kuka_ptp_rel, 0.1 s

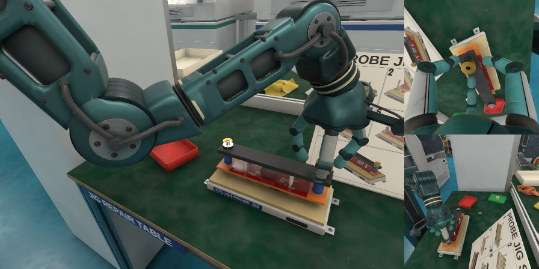R joints 46 16 98 -8 -75 -168, 385 -332 125, 0 0 -100, -52 85 0, 51, tips 0 -36 154, 29 17 152, -28 16 153. Torso joints 766. Base. Camera 9 -303 408, 73 42 -53, 46 -89 -8

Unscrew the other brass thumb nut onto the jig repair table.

PTP_REL {A1 -0.13, A2 0.00, A3 0.09, A4 -0.13, A5 -0.08, A6 0.08}
GRIP(50.5)
